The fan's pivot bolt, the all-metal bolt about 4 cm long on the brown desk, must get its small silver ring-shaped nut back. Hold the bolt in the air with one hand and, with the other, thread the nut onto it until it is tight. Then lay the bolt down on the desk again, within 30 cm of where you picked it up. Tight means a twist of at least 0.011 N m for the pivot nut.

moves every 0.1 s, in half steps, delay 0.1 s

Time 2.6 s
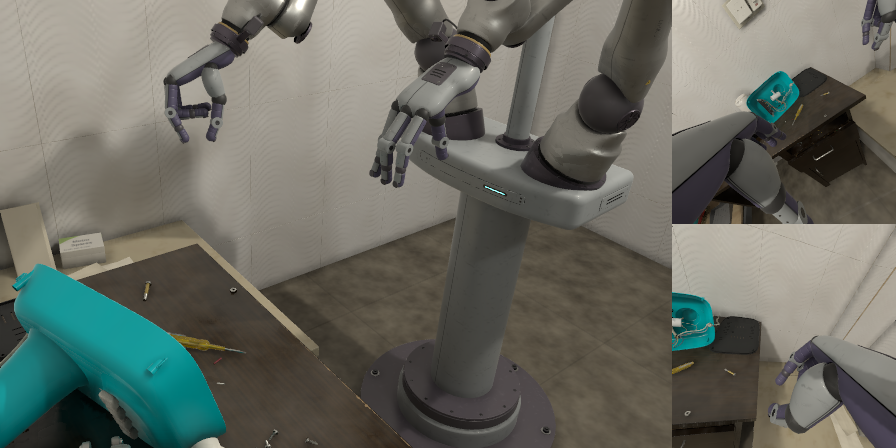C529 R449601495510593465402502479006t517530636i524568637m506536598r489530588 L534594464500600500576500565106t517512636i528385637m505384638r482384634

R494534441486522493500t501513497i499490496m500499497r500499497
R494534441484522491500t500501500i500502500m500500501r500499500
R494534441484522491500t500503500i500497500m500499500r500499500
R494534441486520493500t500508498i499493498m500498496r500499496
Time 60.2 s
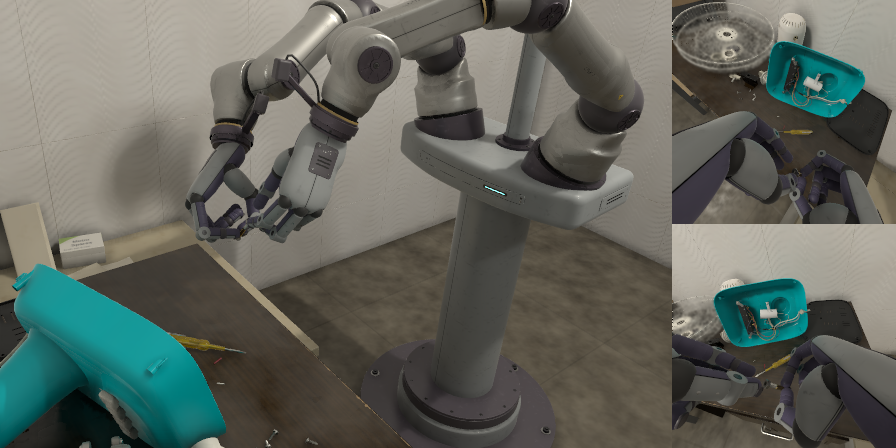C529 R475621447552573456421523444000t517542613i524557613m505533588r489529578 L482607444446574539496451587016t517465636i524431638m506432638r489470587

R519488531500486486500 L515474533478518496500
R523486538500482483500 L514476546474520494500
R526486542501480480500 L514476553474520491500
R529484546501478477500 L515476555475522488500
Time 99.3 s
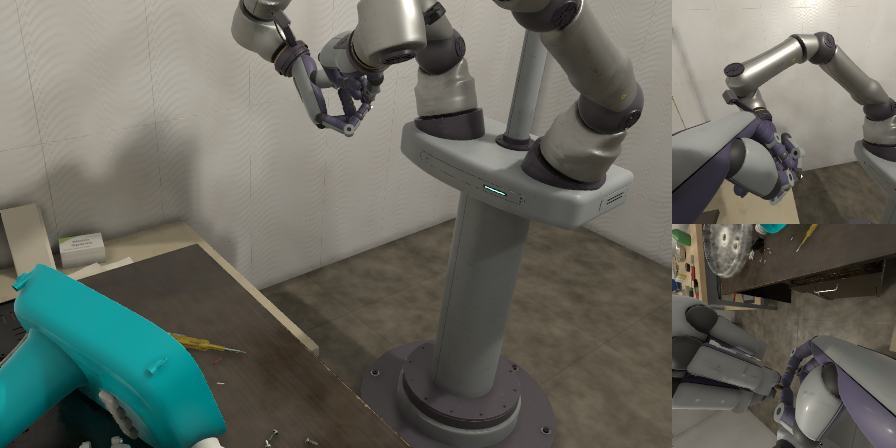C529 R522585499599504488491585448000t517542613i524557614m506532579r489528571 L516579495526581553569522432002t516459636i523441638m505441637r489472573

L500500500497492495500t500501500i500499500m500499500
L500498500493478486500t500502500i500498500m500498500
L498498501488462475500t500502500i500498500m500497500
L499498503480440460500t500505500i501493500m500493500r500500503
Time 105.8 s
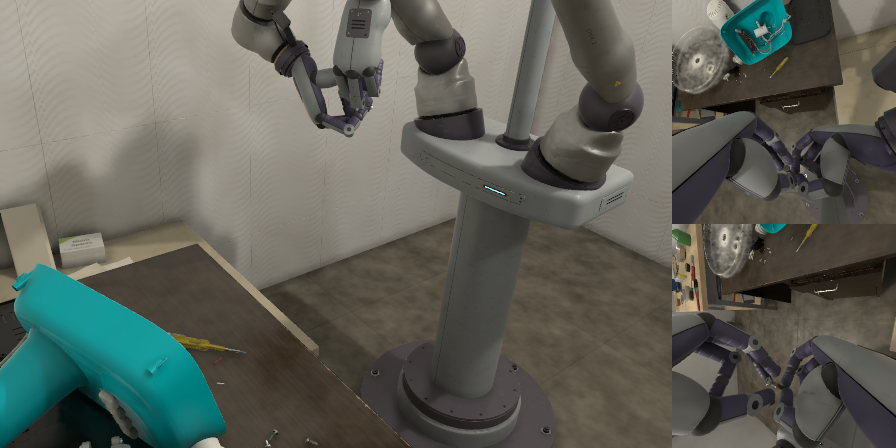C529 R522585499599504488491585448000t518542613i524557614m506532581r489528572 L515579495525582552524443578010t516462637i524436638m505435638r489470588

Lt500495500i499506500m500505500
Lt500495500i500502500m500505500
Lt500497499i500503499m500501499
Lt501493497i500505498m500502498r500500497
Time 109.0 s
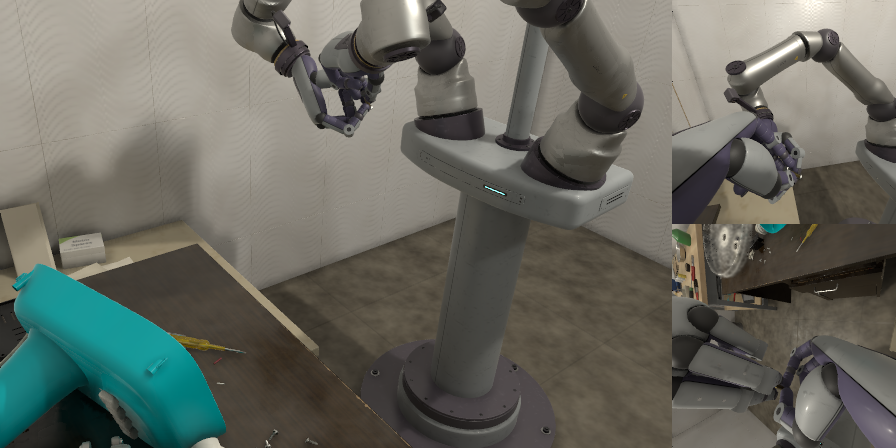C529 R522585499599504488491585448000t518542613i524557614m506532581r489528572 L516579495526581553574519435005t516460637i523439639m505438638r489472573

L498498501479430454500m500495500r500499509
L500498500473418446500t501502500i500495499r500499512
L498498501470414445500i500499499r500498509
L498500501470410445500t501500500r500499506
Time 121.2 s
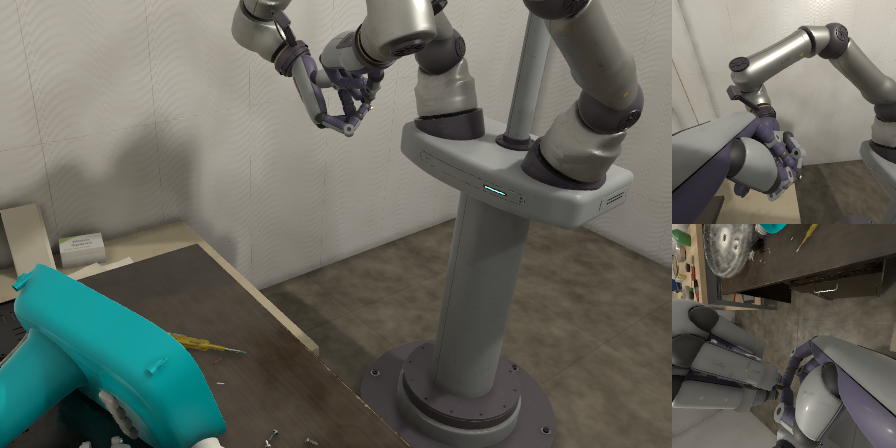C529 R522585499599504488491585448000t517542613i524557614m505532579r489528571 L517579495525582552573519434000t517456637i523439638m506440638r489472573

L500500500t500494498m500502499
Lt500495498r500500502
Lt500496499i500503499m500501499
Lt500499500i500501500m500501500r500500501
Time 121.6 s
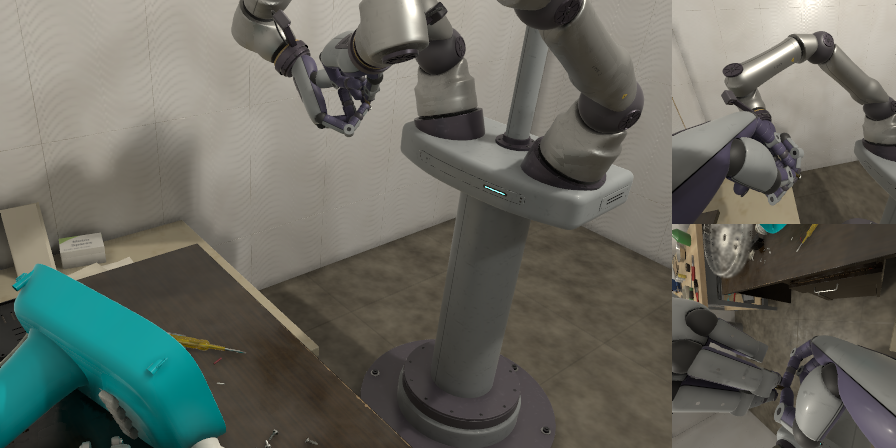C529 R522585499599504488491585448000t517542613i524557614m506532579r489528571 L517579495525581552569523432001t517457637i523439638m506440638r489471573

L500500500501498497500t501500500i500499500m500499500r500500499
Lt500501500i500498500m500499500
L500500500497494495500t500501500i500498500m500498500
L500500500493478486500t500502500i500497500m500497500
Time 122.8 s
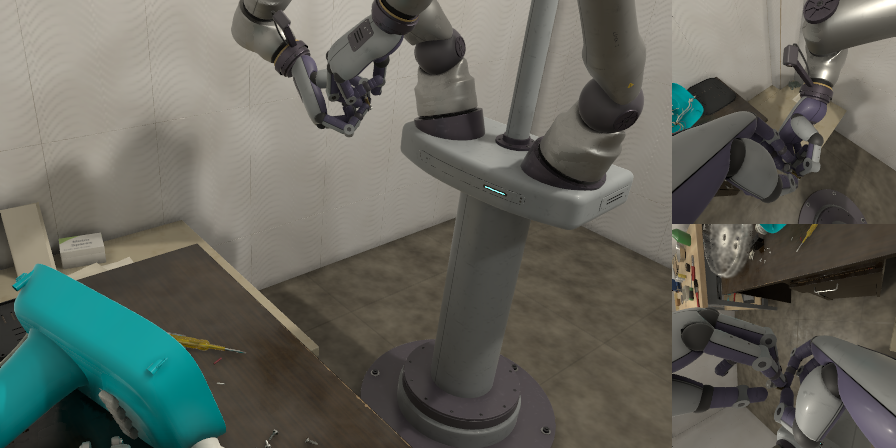C529 R522585499599504489491585448000t517542613i524557614m506532579r489528571 L516579495526581553589459519018t517466637i524431639m506432638r489470586

L497500499470416445500r500500501
L497502499475428452500
L499502498479442461500
L499502498488468479500
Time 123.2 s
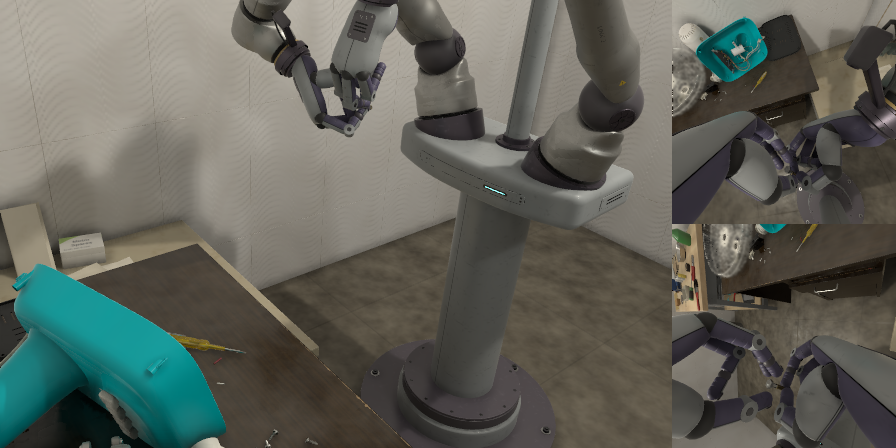C529 R522585499599504489491585448000t517542613i524557614m505532579r489528571 L516579495525581553540442571017t517465636i524432638m506432638r489469588

L498500501497490492500
L500500500
L500500500499500498500
hold
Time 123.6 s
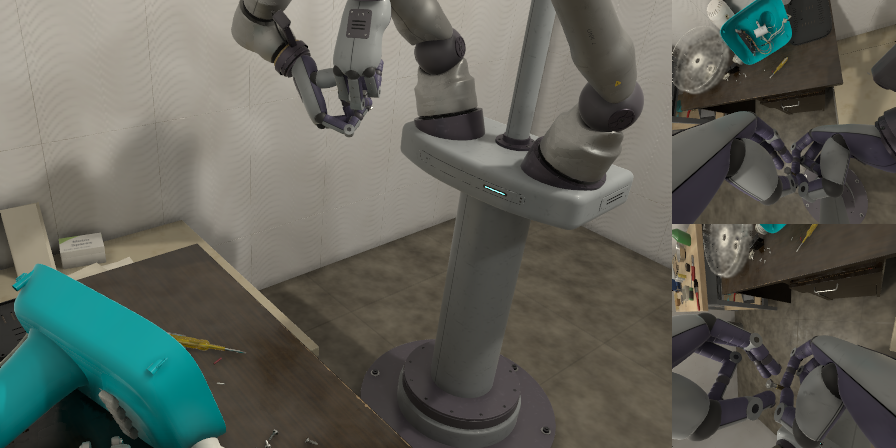C529 R522585499599504488491585448000t517542613i524557614m505532579r489528571 L515579495525582552524443578017t517466636i524432638m506432638r489470588

hold
Lt500498500i500502500m500503500
Lt500496500i500504500m500505500
Lm500505500
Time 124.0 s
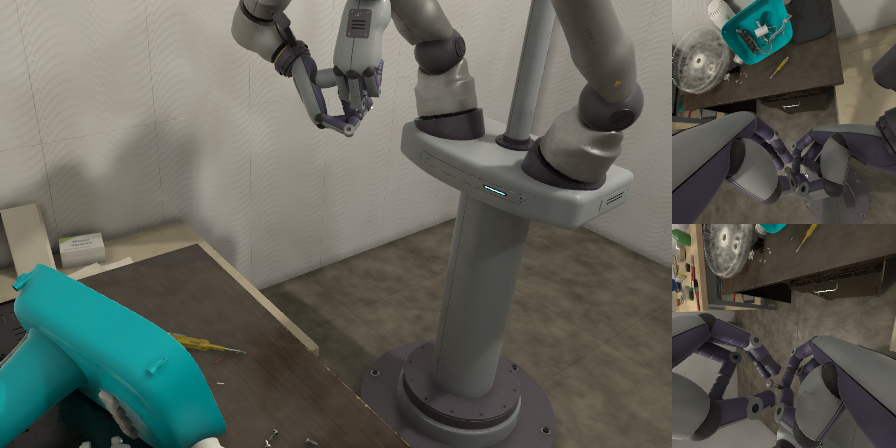C529 R522585499599504488491585448000t517542613i524557614m506532579r489528571 L516579495525582552524443579015t517465636i524433638m505433638r489470588

L500502500501502502500t500496500i500504500m500505500
Lt500497500i500504500m500505500
L500500500503508505500t500496500i500504500m500505500
L500498500508526516500t500501500i500504500m500505500
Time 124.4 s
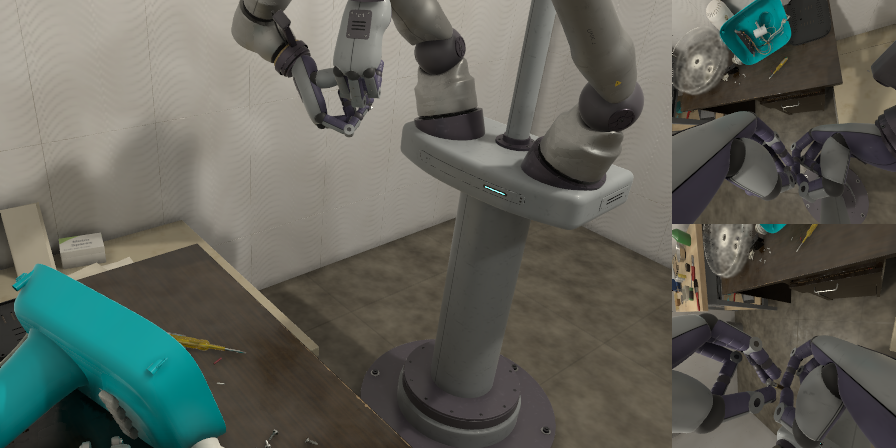C529 R522585499599504488491585448000t517542613i524557614m505532579r489528571 L516579495525582552525443578005t517461637i523438638m506440638r489470588

L500498500515546529500i500504500
L503500501522566543500t500497499i500501500m500501499r500500499
L503500501526580552500t500491498i500501499m500501498r500501496
L503498501528586559500r500502495
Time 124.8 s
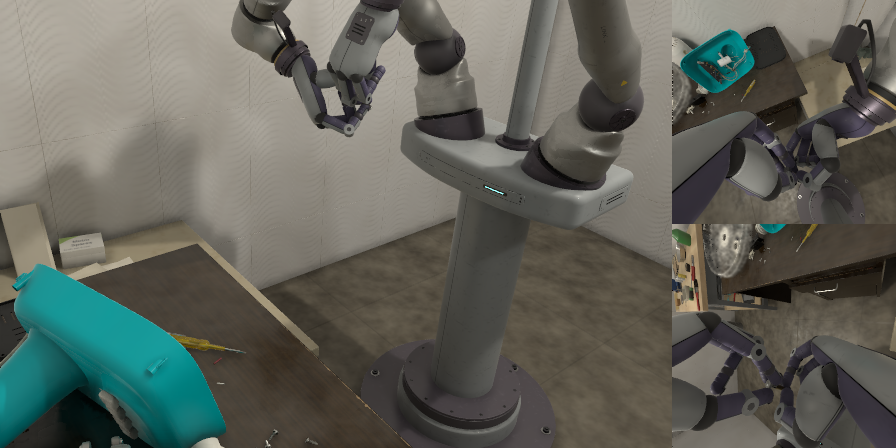C529 R522585499599504488491585448000t517542613i524557614m505532579r489528571 L516579495526581552565445553003t517461637i523440638m505443638r489470588

L500498500528588559500i500503499m500502499r500501495
L502498499529586557500t500495499m500503499r500501495
L502500499529588557500i500505498r500501495
L502498499529588557500r500501495
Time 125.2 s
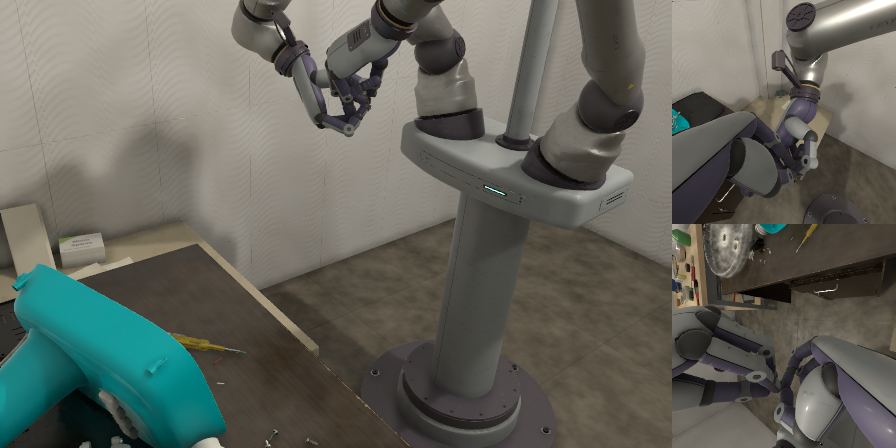C529 R522585499599504488491585448000t517542613i524557614m505532579r489528571 L516579495526581552597477488001t517458636i523439638m506443637r489471581

L502500499528586556500r500501495
L502500499524572546500t500494498i500504499r500501495
L502500499520552533500
L502500499511528517500r500499497
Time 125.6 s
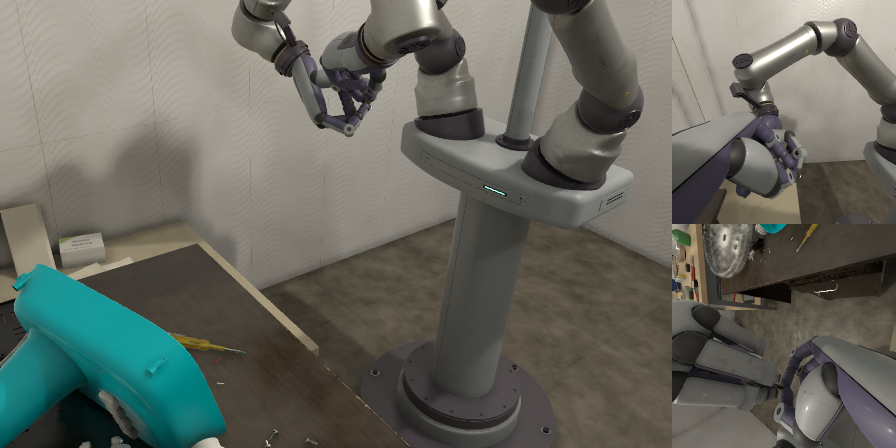C529 R522585499599504488491585448000t517542613i524557614m505532579r489528571 L517579495525582552576517437000t517458637i523440638m505443637r489472575

hold
hold
hold
Lt500497499i500502499m500501499
Lt500501500i500500499m500500501
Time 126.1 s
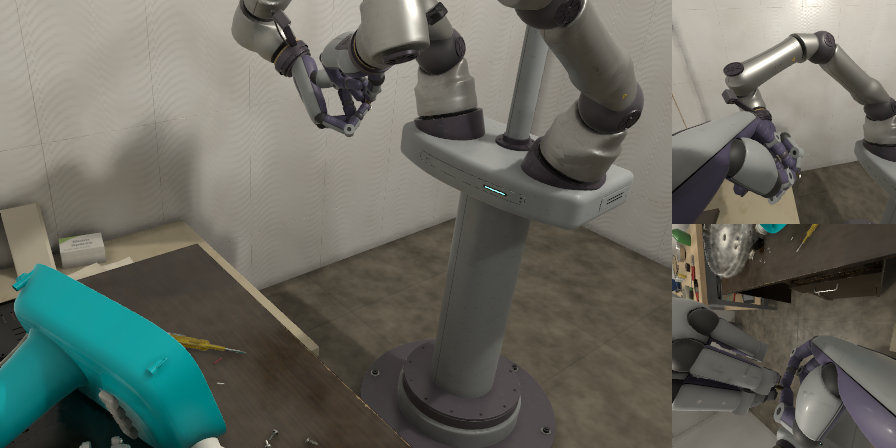C529 R522585499599504489491585448000t517542613i524556614m505532579r489528571 L517579495525581553570522432000t517458636i523439638m505443637r489471573

L500500500499498498500i500499500m500499500
L500500500497494495500t500502500i500498500m500498500
Rt501506495i500497499 L500498500493478486500t500502500i500498500m500497499
L498498501489460476500t500503500i500497500m500497500
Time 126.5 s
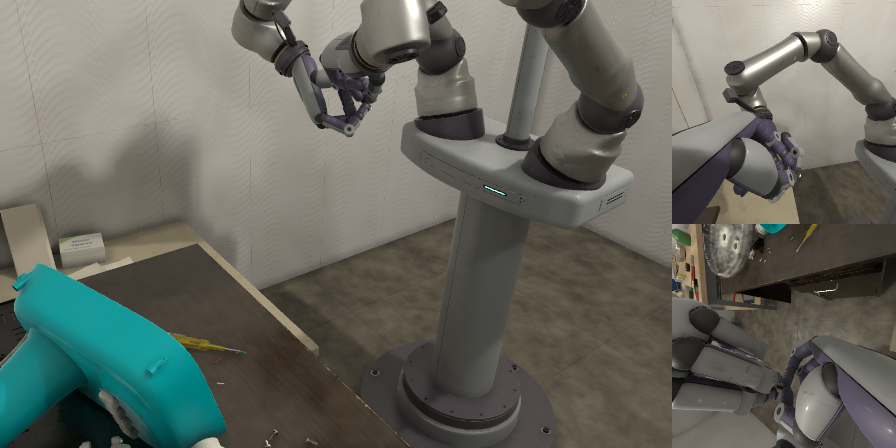C529 R522585499599504489491585448000t517542613i524556614m505532579r489528571 L517579495526581552572520433004t517460637i523438638m505442638r489471573

L498500501481440462500t500505500i501494500m500490500r500500506
L498500501475422449500m500490500r500499509
L500498500472414444500i500497500m500494500r500499512
L498500501470412445500m500499500r500498509
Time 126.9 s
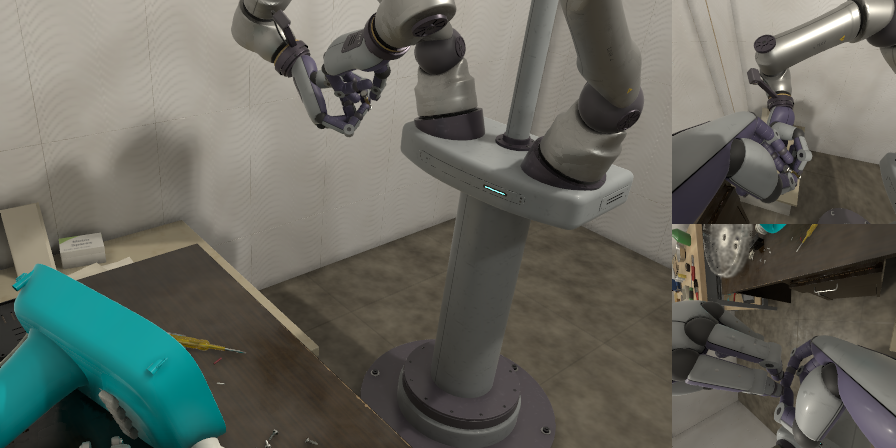C529 R522585499599504489491585448000t517542613i524557614m506532579r489528571 L516579495526581553595490469016t517464637i524432638m505432638r489471578

L498500501470412445500r500499506
L497500499470412445500m500501500r500499503
L497500499471412443500
L496500501472414444500
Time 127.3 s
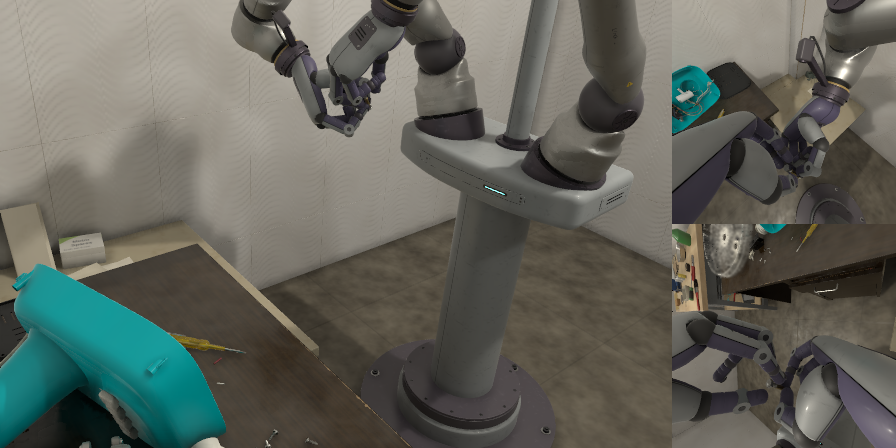C529 R522585499599504489491585448000t517542613i524557614m506532579r489528571 L516579495525581553580452535017t517465637i524431638m505431638r489470587

L497502499475426452500r500500501
L500502500480444463500
L500500500487466477500
L498500501
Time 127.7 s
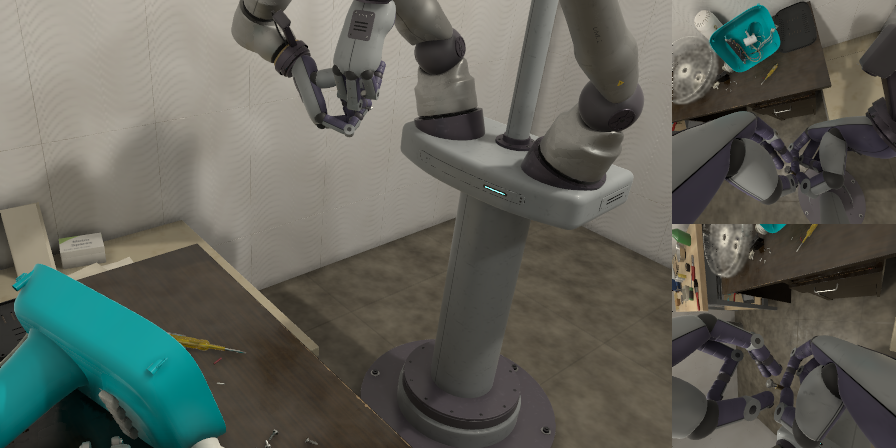C529 R522585499599504489491585448000t517542613i524557614m505532579r489528571 L516579495524582552530442576017t517465637i524431638m505432638r489470588

hold
hold
Lt500498500i500503500m500502500
Lt500496500i500505500m500505500
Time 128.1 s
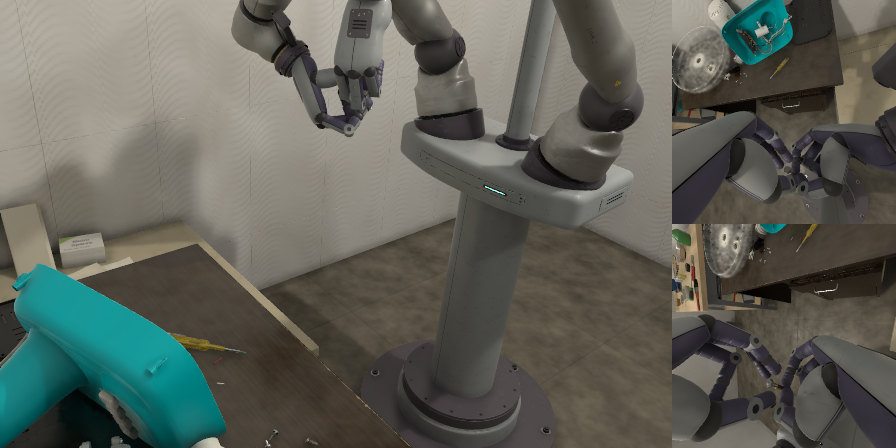C529 R522585499599504488491585448000t517542613i524557614m505532579r489528571 L516579495525582552524443579017t517465637i524432638m505432638r489470588

hold
L499500498502502499500t500496500i500505500m500505500
L499500498503504501500t500496500i500505500m500505500
L500502500503508505500i500505500m500505500
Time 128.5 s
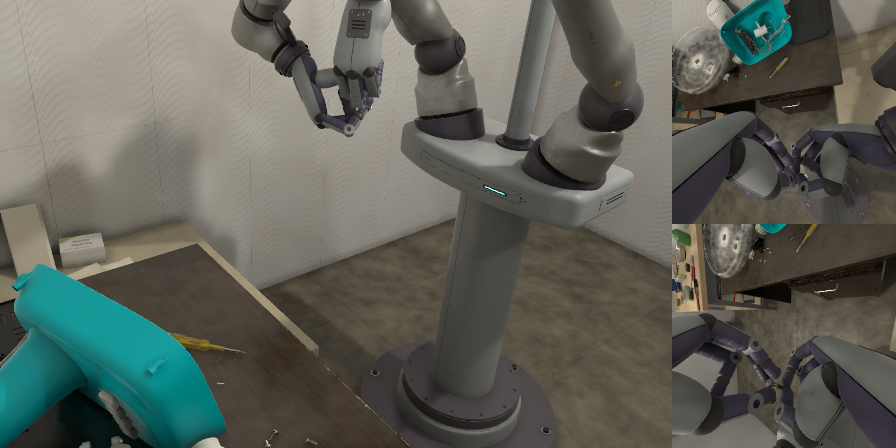C529 R522585499599504488491585448000t517542613i524557614m506532579r489528571 L515579495526582552524443578007t517461637i523438638m506438638r489470588

L501500502507524517500t499500500i500505500m500505500
L500500500513544530500t500498499i500501499m500500499
L503498501521566541500t500493498i500502499m500501499r500501497
L503498501526582552500r500502495
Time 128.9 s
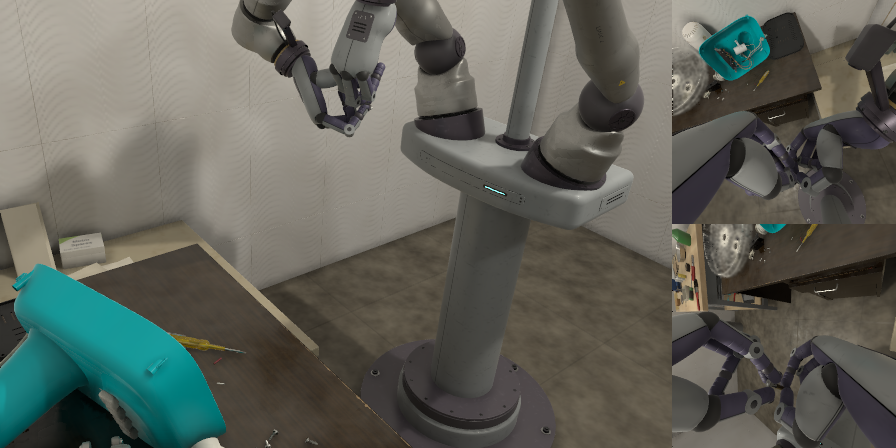C529 R522585499599504488491585448000t517542613i524557614m505532579r489528571 L516579495526582552551443564003t517461637i523441638m506441638r489470588

L502498499529586557500i500503499m500502499
L502500499529586557500i500504499m500503499r500501495
L502500499528588559500r500501495
L502498499528588559500r500501495
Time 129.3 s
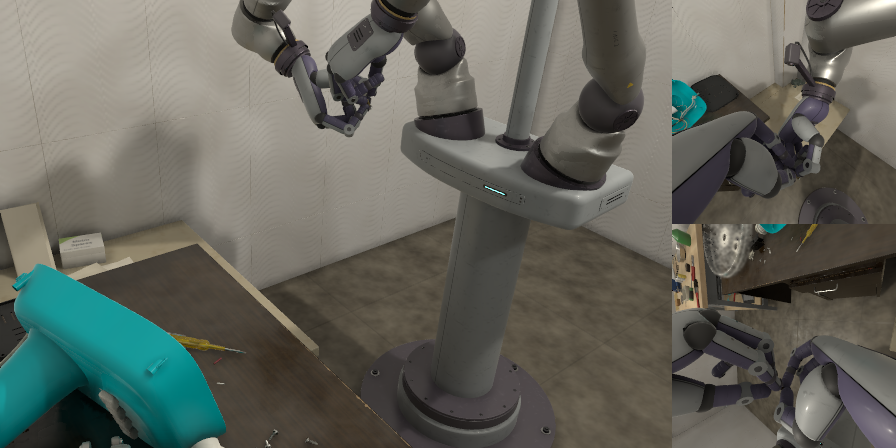C529 R522585499599504488491585448000t517542613i524557614m505532579r489528571 L516579495526581552594466506001t517458636i523440638m506441637r489471582

L502498499530590559500t501494499i500505499r500501495
L502500499531586556500r500501495
L502500499524572546500
L502502499518552534500i500505498m500503499r500500497
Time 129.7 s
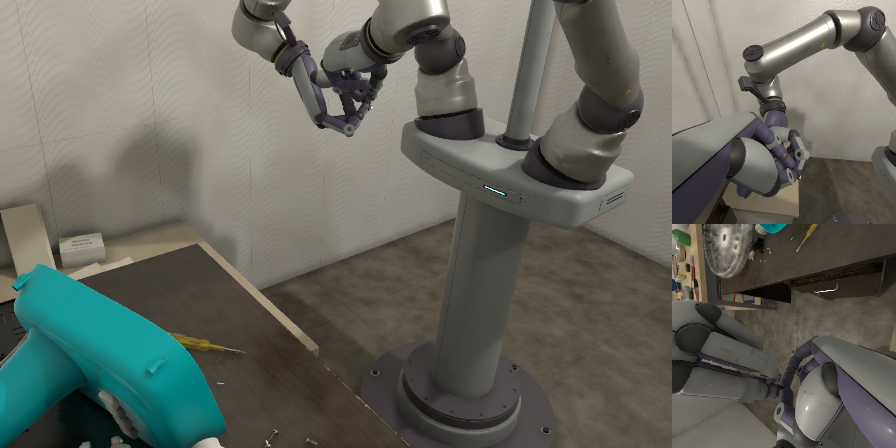C529 R522585499599504488491585448000t517542613i524557614m506532579r489528571 L516579495525581552583510445001t517458637i523440639m506441638r489473576

L503500501511528517500
hold
L500500500500502500500r500499498
Li500504499
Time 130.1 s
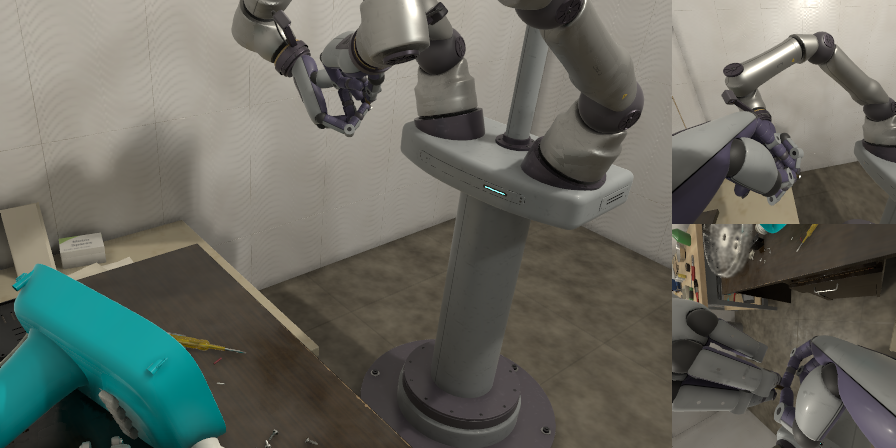C529 R522585499599504489491585448000t517542613i524557614m505532579r489528571 L517579495525581553570523432001t517458637i523441638m505441638r489473574

Lt500497499i500502499m500502499r500499500
Lt500499500i500501500m500501500r500500501
Lt500501500i500500499m500499500r500501501
L500500500501498497500t500501500i500499500m500498500
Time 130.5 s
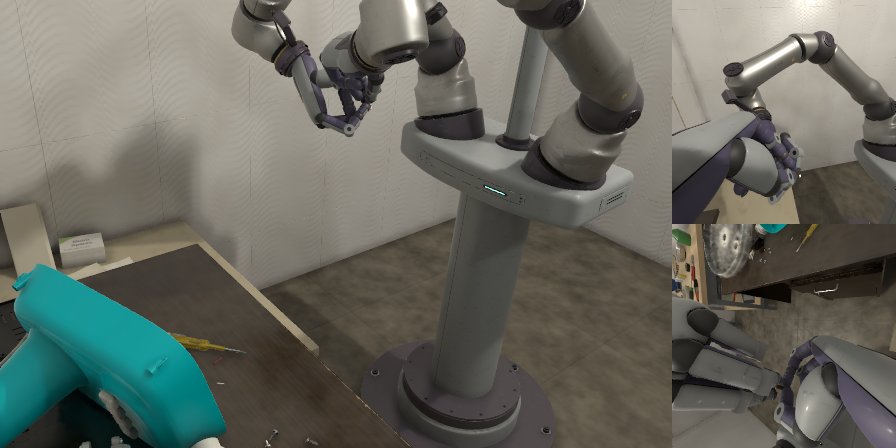C529 R522585499599504489491585448000t517542613i524557614m505532579r489528571 L517579495526581552570522432002t517459637i523440638m505441638r489472573

L500500500498492494500t500502500i500498500m500498500
L500500500493478486500t500502500i500498500m500497500
L501498502489460476500t500505500i501492500m500494500r500500503
L498500501481440462500i501490500m500491500r500499508
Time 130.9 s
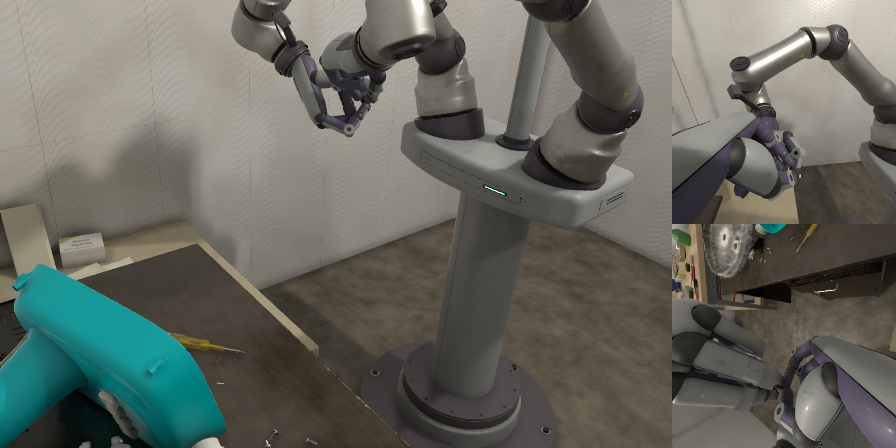C529 R522585499599504488491585448000t517542613i524557614m506532579r489528571 L517579495526581553579514440007t516461637i523438638m506438638r489473573

L498500501475422449500i501494500m500494500r500498510
L498500501472414444500i500499500m500498500r500498510
L500498500469410444500r500498507
L497500499469410444500
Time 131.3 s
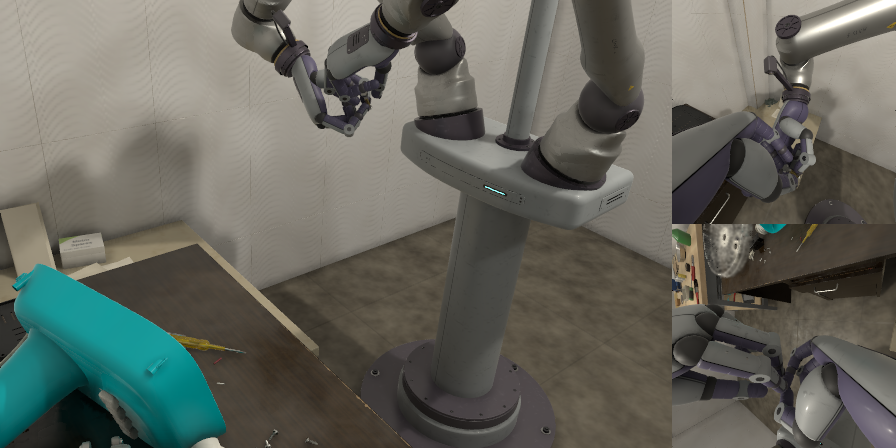C529 R522585499599504489491585448000t517542613i524557614m505532579r489528571 L517579495526580554596473493018t516465637i524431638m506431638r489471585

L496500501469412444500r500499502
L496500501471412443500
L497500499471414443500
L496502498475426452500
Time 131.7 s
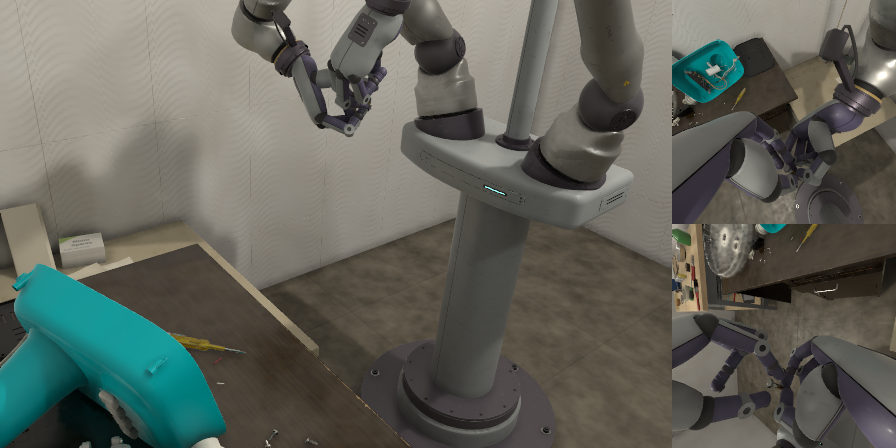C529 R522585499599504489491585448000t517542613i524557614m506532579r489528571 L516579495525581553561444556017t516465637i524431638m505432638r489470587

L497502499480442463500r500500501
L500500500487468477500
L500500500496490491500
hold
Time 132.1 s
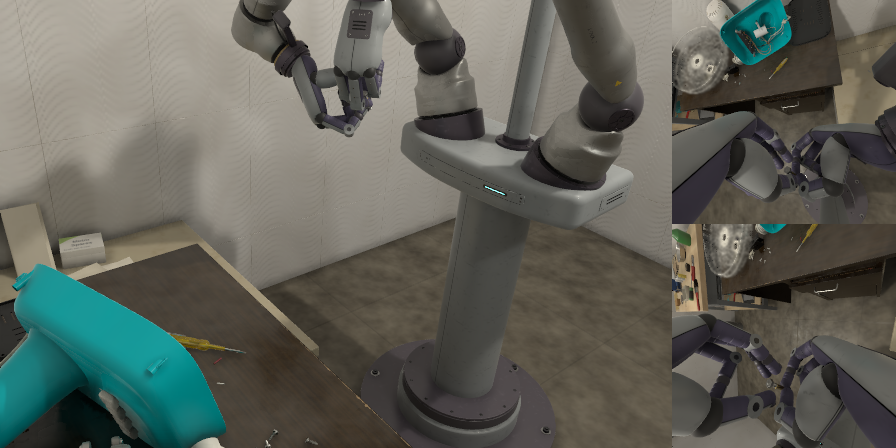C529 R522585499599504488491585448000t517542613i524557614m505532579r489528571 L516579495525582552524443579017t516465637i524431638m506432638r489470588

L500502500500500500500
hold
hold
Lt500496500i500504500m500504500
Lt500494500i499507500m500506500
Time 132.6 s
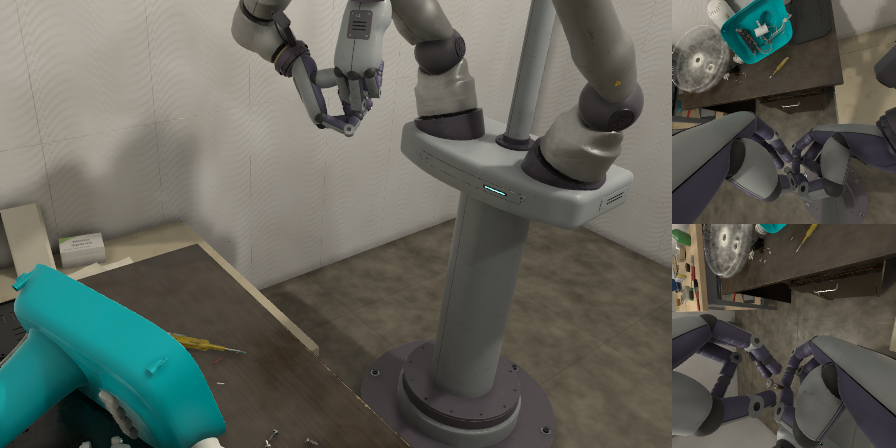C529 R522585499599504488491585448000t517542613i524557614m505532579r489528571 L516579495525582552524443579017t516465637i524431638m506432638r489470588

Lt500494500m500506500
Lt500494500i499507500m500506500
Lt500499499i499507499m500506499
Li500504499m500506499
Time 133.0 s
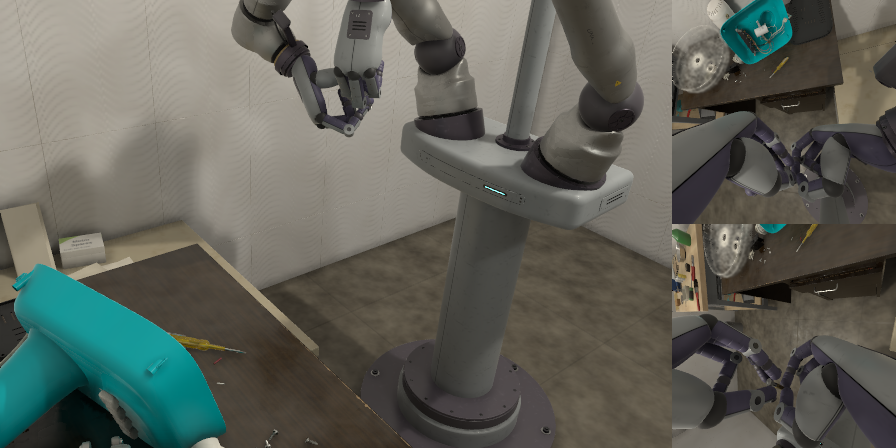C529 R522585499599504488491585448000t517542613i524557614m505532579r489528571 L516579495525582552524443579005t516460638i523438639m506438638r489470588

Lt501494498m500501499r500500499
Lt501490497i500502498r500501495
Lt501490498i500503499
Lt500493498m500501499r500501495
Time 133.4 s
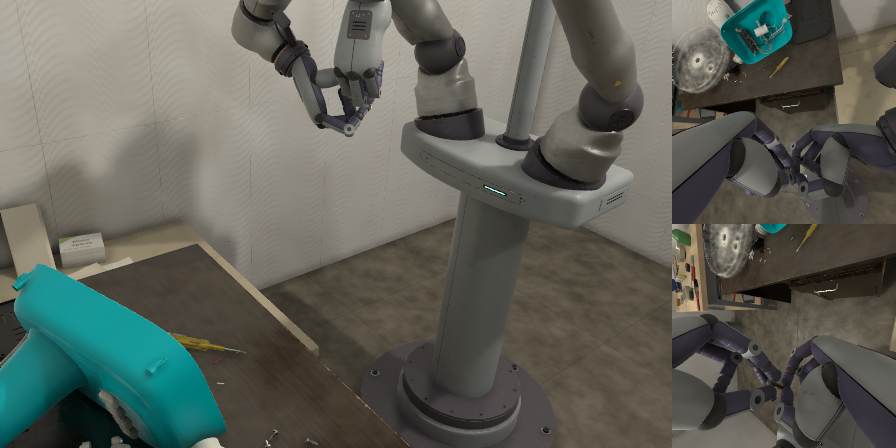C529 R522585499599504488491585448000t518542613i524557614m506532579r489528571 L516579495525582552524443579002t517459637i523440638m505441638r489470587

Lr500501495
L500500500501504502500r500501495
L500500500503508505500t500496499r500501495
L500500500508524516500r500500496
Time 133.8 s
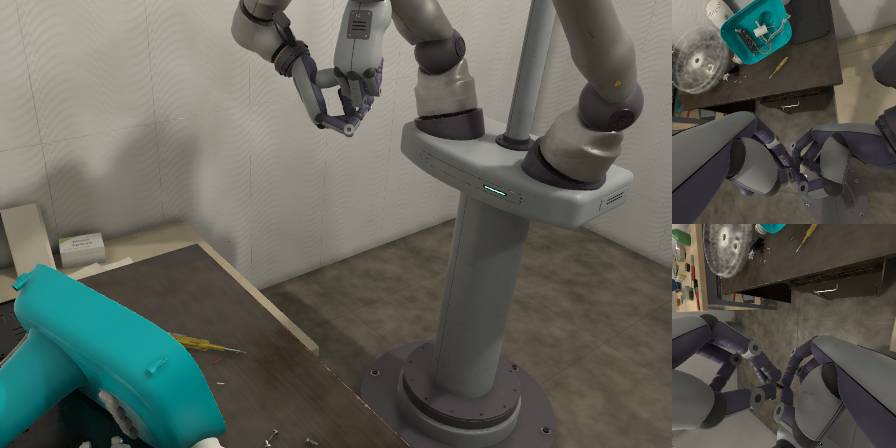C529 R522585499599504488491585448000t518542613i524557614m506532579r489528571 L516579495525582552525443578001t516458637i523440638m505440637r489471580

L500500500515546529500
L502498499519566543500t501494499
L503498501526580552500t501494498r500500499
L503498501528586559500t501493498i500504498r500500498
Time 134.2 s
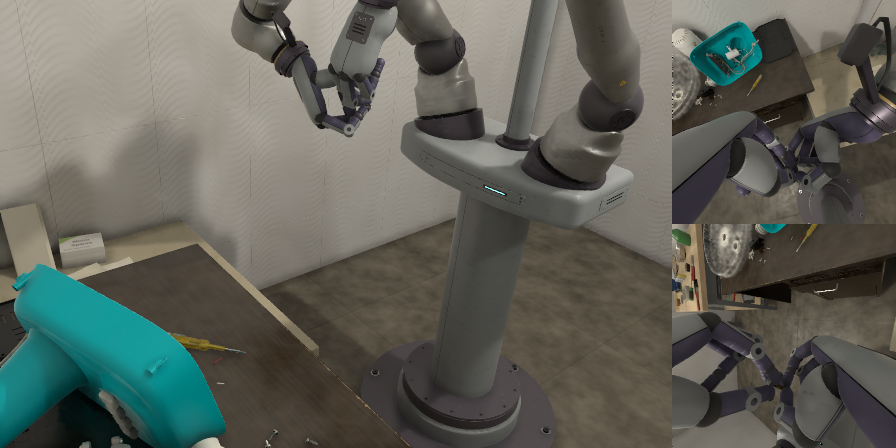C529 R522585499599504488491585448000t518542613i524557614m505532579r489528571 L516579495526581552558444559002t516458637i523440638m505440637r489471576

L500498500528588559500m500502499r500500497
L502498499528588559500
L502500499529588557500r500500498
L502498499529590557500
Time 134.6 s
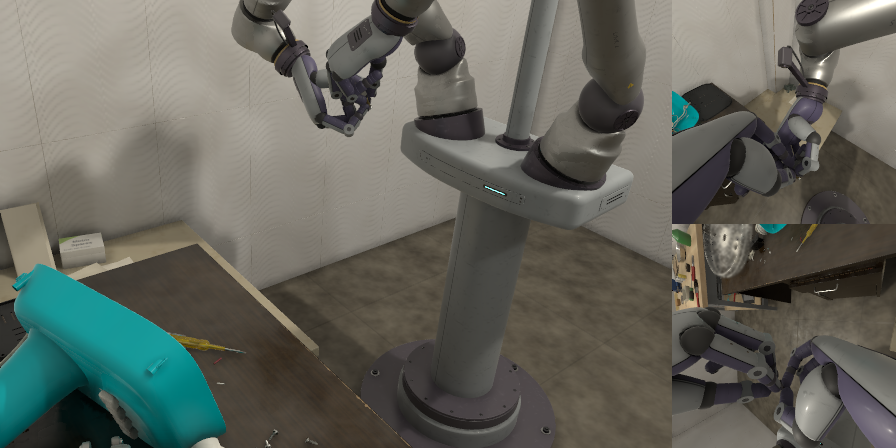C529 R522585499599504488491585448000t518542613i524557614m506532579r489528571 L516579495526581552596471497001t516458637i523440638m506440637r489471574

L500500500528586556500
L502500499524572546500
L502500499520552533500
L503500501512530518500
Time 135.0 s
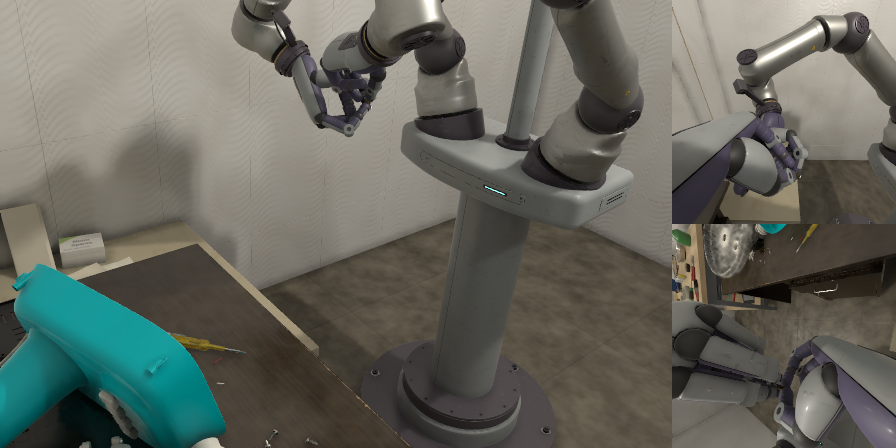C529 R522585499599504488491585448000t518542613i524557614m505532579r489528571 L517579495525582552579513441001t516458637i523440638m506440637r489471573

hold
Lt501496499m500501500
Lr500500502
Lt501497499i500503499
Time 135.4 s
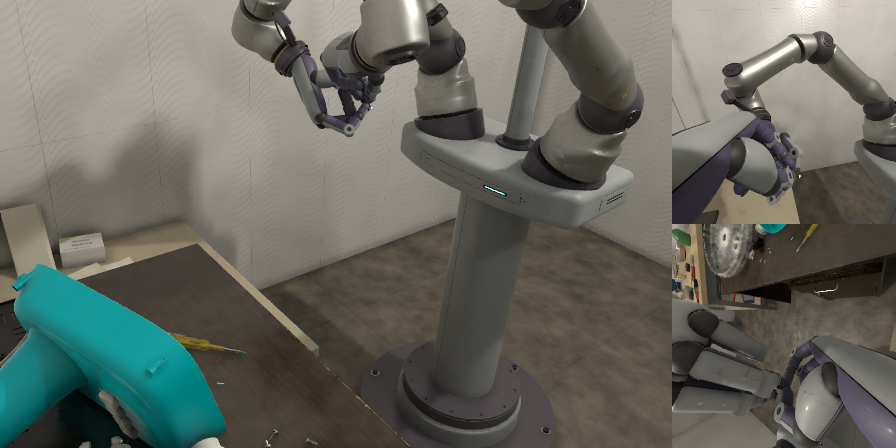C529 R522585499599504489491585448000t517542613i524557614m506532579r489528571 L517579495525581553569523432001t516458637i523440638m506440638r489471573

Lt500499500i500501500m500501500r500500501
L500500500499498498500t500501500i500499500m500500499r500500499
L500500500498496497500i500499500m500499500
L500500500497494495500t500502500i500498500m500498500
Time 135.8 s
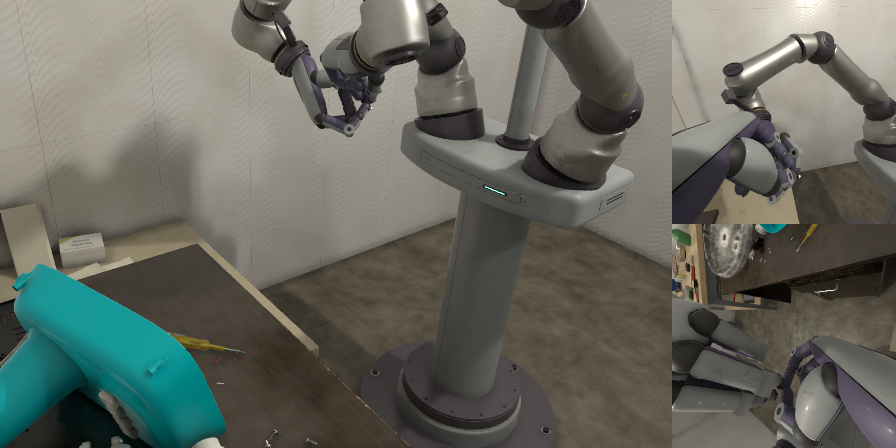C529 R522585499599504489491585448000t517542613i524557614m505532579r489528571 L517579495525581553570522432003t516459637i523439638m505440638r489471574

L498500501494480487500t500502500i500497500m500497500
L498498501489462476500t500505500i501493500m500494500r500500502
L500498500480438460500t500505500m500493500r500499508
L498500501475420449500m500496500r500499510
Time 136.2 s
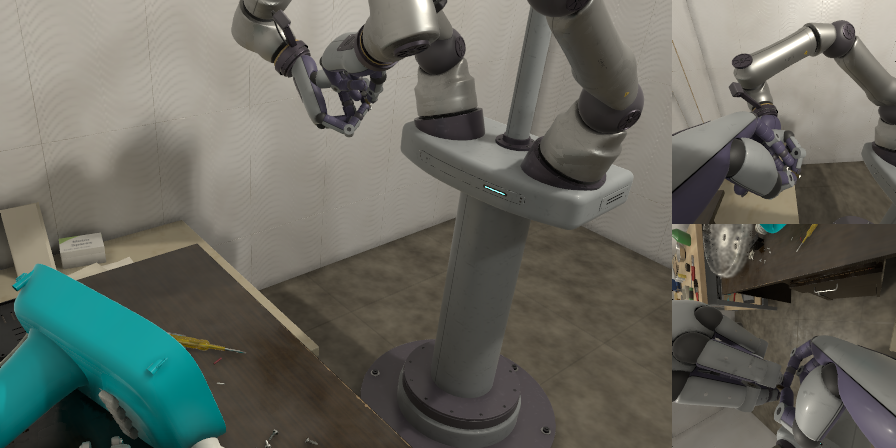C529 R522585499599504488491585448000t517542613i524557614m505532579r489528571 L517579495526581553582511443009t516461637i524436638m506436638r489471574

L498500501472412444500r500498509
L497500499472412444500r500499507
L497500499470412445500r500499505
L497500499470412445500
